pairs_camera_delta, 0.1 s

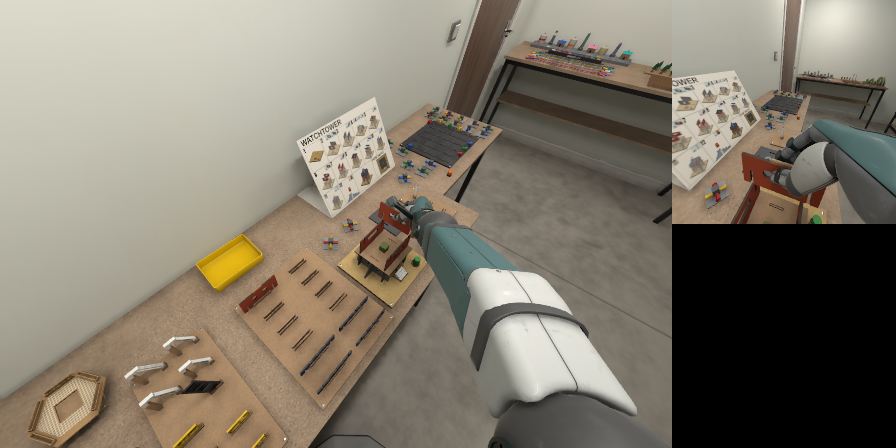R 168 -22 708, -41 19 89, 70 -56 44, 0, tips 16 41 123, 24 53 125, 7 53 125. Base. Head 91 50. Camera 732, 0 -64 -77

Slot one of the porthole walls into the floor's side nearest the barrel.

position x=-1 y=+0 z=+0 thumb thumb_x=+7 thumb_y=+41 thumb_z=-27 index index_x=-6 index_y=-22 index_z=-12 middle middle_x=-3 middle_y=-22 middle_z=-14 | base forward=-9 left=+0 turn_left=-0.4 | head pan=-0.1 tilt=+0.0
